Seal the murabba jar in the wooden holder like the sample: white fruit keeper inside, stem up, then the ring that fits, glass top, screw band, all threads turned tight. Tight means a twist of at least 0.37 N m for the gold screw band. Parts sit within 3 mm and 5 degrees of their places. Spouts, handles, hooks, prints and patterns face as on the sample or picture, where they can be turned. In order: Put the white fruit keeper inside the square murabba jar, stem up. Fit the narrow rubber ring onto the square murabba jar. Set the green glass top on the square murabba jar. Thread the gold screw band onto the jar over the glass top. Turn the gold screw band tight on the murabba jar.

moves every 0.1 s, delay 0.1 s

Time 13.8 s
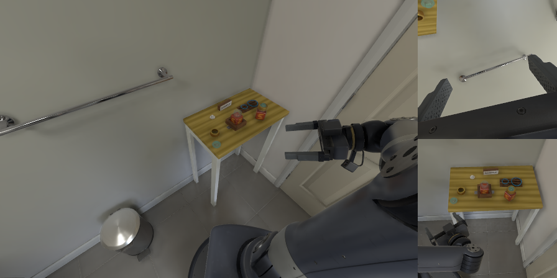C549 R555590329414542529466493406110e548527263

hold
B503498505
B512493516
B523487531
B534481546
B542476557
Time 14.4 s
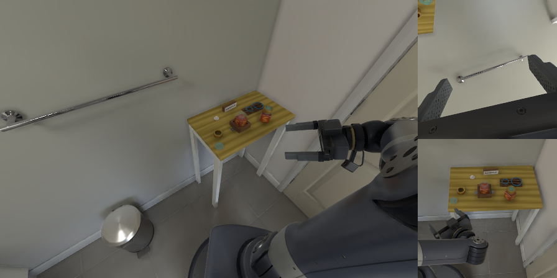C549 R559591328413542527467493406110e552528261

B548474564
B551473568
B551473569
B548474565
B541478556
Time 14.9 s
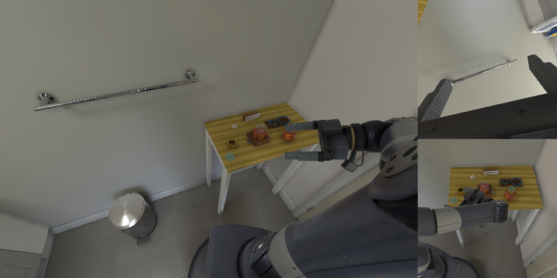C549 R559591327413541527468493406110e551528258

B533482546
B522487532
B511494516
hold
hold
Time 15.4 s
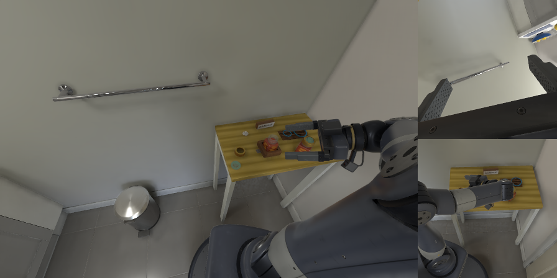C549 R558587325414541528466493406110e550525259

hold
hold
hold
hold
R500500503501498498460
R499501507502496496460
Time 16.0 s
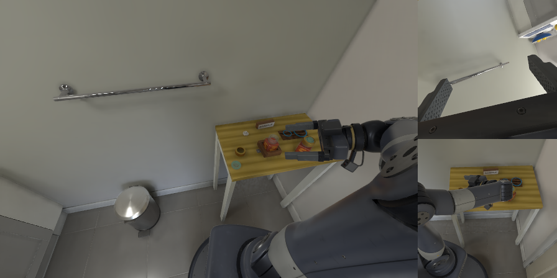C549 R557589330414541529466493406110e550526265

R498502512504494494460
R498504517506491492460
R498506520507489490460
R498508521507489489460
R497509520508489488460
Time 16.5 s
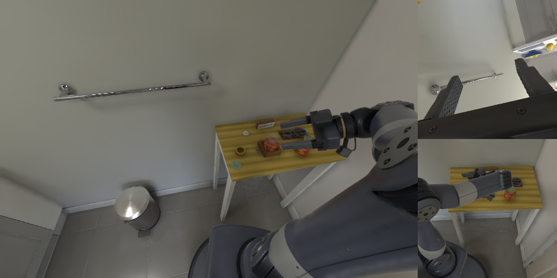C549 R556591338416550521479505402072e552527269

R498511520508489488465
R498512519507489489500
R499512520507489489500
R499513520508489489500
R499514519508489489500
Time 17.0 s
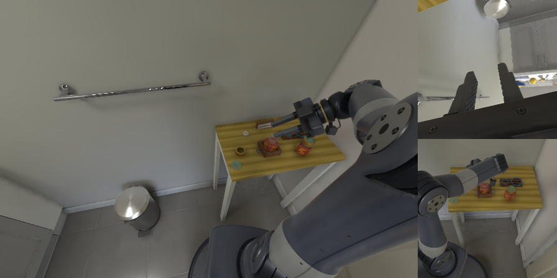C549 R555597349426566511503520402028e554528276

R499515518507489489500
R499514518507489489500
R499515518508489488500
R499516518508488488500
R500515518508489489500
